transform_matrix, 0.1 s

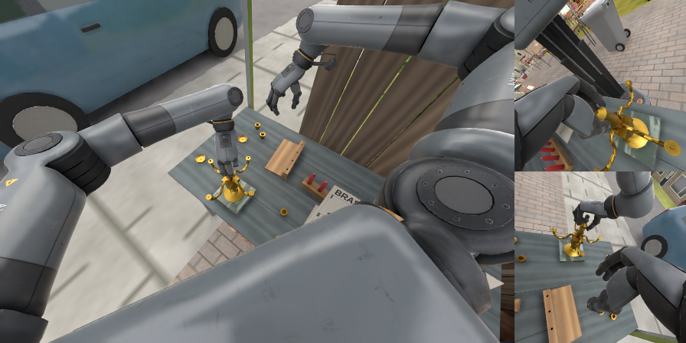R 539 -314 346, -7 -13 -99, 17 98 -14, 46, tips 17 15 124, 26 78 125, 6 78 125, -13 40 67. L 450 -55 242, 0 0 -100, 98 -21 0, 25, tips 17 -27 124, 25 -69 125, 6 -68 125, -13 -42 56. Base. Head -23 59. Camera 112 -27 750, 47 -20 -86, -39 -92 0
right matrix: -0.984 0.166 -0.072 0.539 0.174 0.977 -0.127 -0.314 0.050 -0.137 -0.989 0.346; gripper: 0.046; thumb: 0.017 0.015 0.124; index: 0.026 0.078 0.125; middle: 0.006 0.078 0.125; ring: -0.013 0.040 0.067
left matrix: 0.212 0.977 0.003 0.450 0.977 -0.212 0.001 -0.055 0.002 0.002 -1.000 0.242; gripper: 0.025; thumb: 0.017 -0.027 0.124; index: 0.025 -0.069 0.125; middle: 0.006 -0.068 0.125; ring: -0.013 -0.042 0.056
base: 0.000 0.000 0.000
head: -0.400 1.032

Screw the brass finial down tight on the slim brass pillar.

right matrix: -0.984 0.166 -0.073 0.539 0.174 0.977 -0.127 -0.313 0.050 -0.138 -0.989 0.346; thumb: 0.017 0.016 0.124; index: 0.027 0.078 0.125
left matrix: -0.115 0.993 0.001 0.450 0.993 0.115 0.002 -0.053 0.002 0.001 -1.000 0.241; gripper: 0.028; thumb: 0.017 -0.025 0.124; index: 0.025 -0.070 0.125; middle: 0.006 -0.070 0.125; ring: -0.014 -0.041 0.057
